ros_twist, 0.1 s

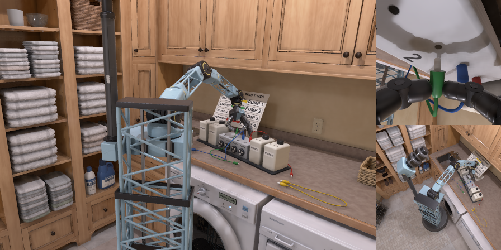R 704 -347 1118, -63 -8 -77, 12 -99 1, 10, tips 0 -19 158, 30 91 178, 0 14 160, -30 92 178. Base. Camera -1172 -322 1669, 95 16 -27, 18 -98 2

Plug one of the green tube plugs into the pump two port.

twist: {linear: {x: 0.015, y: 0.011, z: -0.006}, angular: {x: -0.04, y: 0.25, z: 0.01}}
gripper: {position: 0.000}
thumb: {thumb_x: 0.000, thumb_y: 0.027, thumb_z: -0.008}
index: {index_x: 0.000, index_y: 0.000, index_z: 0.000}
middle: {middle_x: 0.000, middle_y: -0.037, middle_z: -0.025}
ring: {ring_x: 0.000, ring_y: 0.000, ring_z: 0.000}
cmd_vel: {linear: {x: 0.000, y: 0.000}, angular: {z: 0.00}}
